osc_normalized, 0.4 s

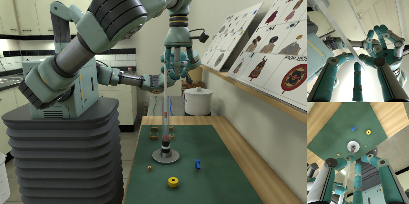R 465 -133 1228, 0 0 -100, -93 -36 0, 17, tips 0 -17 146, 15 9 147, -12 7 147. L 428 -40 1252, -52 -85 0, 85 -52 0, 15, tips 0 11 148, 15 -10 148, -15 -10 147. Base. Camera 407 -809 1324, -4 96 -27, 100 3 -2

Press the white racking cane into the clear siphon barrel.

[-0.079, 0.174, 0.045, -0.003, 0.001, 0.075, 0.97, 0.000, 0.032, 0.000, -0.032, -0.016, 0.001, 0.027, -0.016, -0.003, 0.001, 0.000, -0.246, 0.000, 0.000, 0.000, 0.99, 0.000, 0.000, 0.000, 0.000, 0.000, 0.000, 0.000, 0.000, 0.000, 0.000, 0.000, 0.000]
